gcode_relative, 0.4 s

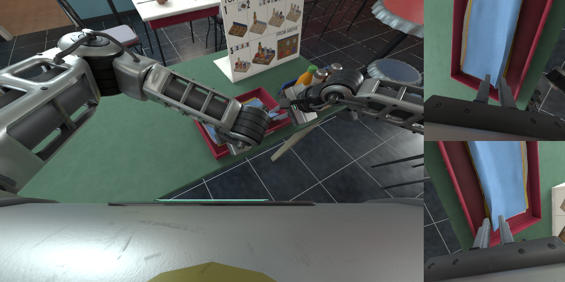R 432 -232 52, 36 26 -90, 80 41 44, 18. L 339 -41 58, 42 13 -90, -80 -40 -44, 18. Base. Head 0 62. Camera 104 0 461, 47 0 -88, 0 -100 0

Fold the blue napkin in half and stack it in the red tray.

T1 G91 G1 X-5.4 Y-3.4 Z33.8 A-1.2 B4.0 C-4.3 S18.0
T2 G91 G1 X-10.0 Y9.5 Z48.4 A-0.6 B2.8 C-2.4 S17.9
